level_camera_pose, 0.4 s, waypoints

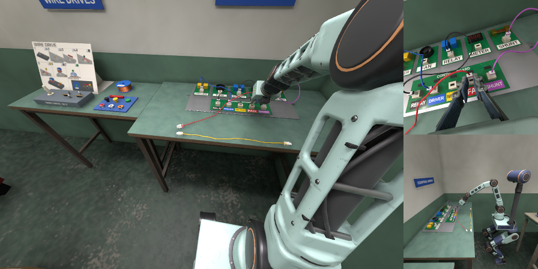R 282 393 618, 9 73 67, 99 0 -13, 15. Base. Camera 1287, 0 73 69, 100 0 0
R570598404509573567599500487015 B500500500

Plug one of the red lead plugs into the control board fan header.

R570600404509573567599500487000
